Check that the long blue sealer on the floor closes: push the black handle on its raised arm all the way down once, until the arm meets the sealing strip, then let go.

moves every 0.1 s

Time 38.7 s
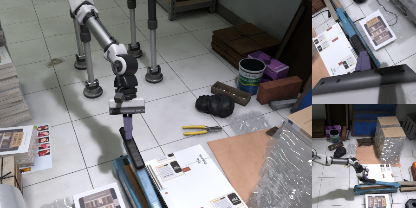C539 R482695442503587450400500494000e435595533

R495530511
R495533510
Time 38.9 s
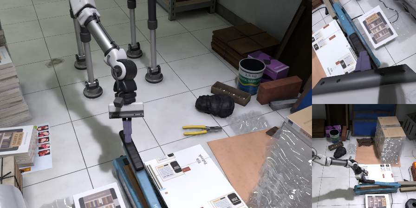C539 R481701444503587450400500494000e437597534

R496535509
R496534508
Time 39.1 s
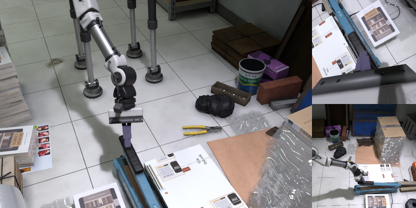C539 R480708446503587450400500494000e441599535

R497532506500500500500e524510500
R498529504e526508498
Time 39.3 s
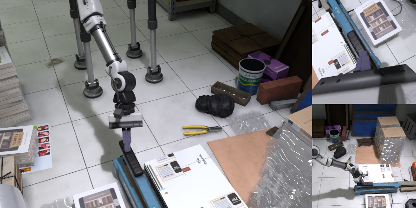C539 R479714447503587450400500494000e445601535

R499527503e526505494
R500524502500500500500e526502490
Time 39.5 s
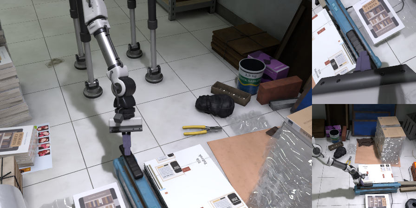C539 R479720448503587450400500494000e451602533

R500517501
R501508501
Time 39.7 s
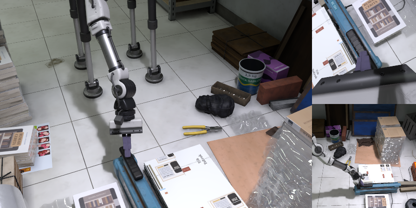C539 R479721448503586450400500494000e453602532

R500503500500500500510
R500501500500500500505
